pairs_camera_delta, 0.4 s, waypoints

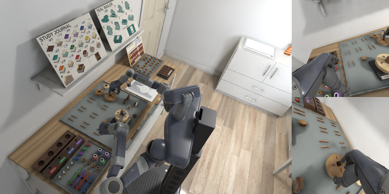R -272 -29 1766, -21 70 68, -93 7 -36, 30, tips 15 15 125, 15 78 126, 6 43 74, -10 41 66, -22 39 59. L -244 212 1334, -3 43 90, 94 32 -12, 66, tips 15 8 124, 15 -102 125, 6 -44 74, -10 -40 66, -21 -39 59. Base. Camera 1321, 15 -69 -70

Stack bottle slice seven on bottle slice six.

R: position x=+2 y=-11 z=-9 rotation rx=-4.6 ry=+2.2 rz=+2.3 grip=+28 thumb thumb_x=+0 thumb_y=-18 thumb_z=+0 index index_x=+0 index_y=+20 index_z=+0 middle middle_x=+0 middle_y=+0 middle_z=+0 ring ring_x=+0 ring_y=+0 ring_z=+0 little little_x=+0 little_y=+0 little_z=-1 | L: position x=-7 y=-20 z=+35 rotation rx=+1.8 ry=+1.5 rz=+0.2 grip=-8 thumb thumb_x=+0 thumb_y=-6 thumb_z=+2 index index_x=+0 index_y=+7 index_z=+2 middle middle_x=+0 middle_y=+0 middle_z=-1 ring ring_x=+0 ring_y=+0 ring_z=-1 little little_x=+0 little_y=+0 little_z=-1 | base forward=+0 left=+0 turn_left=+0.0
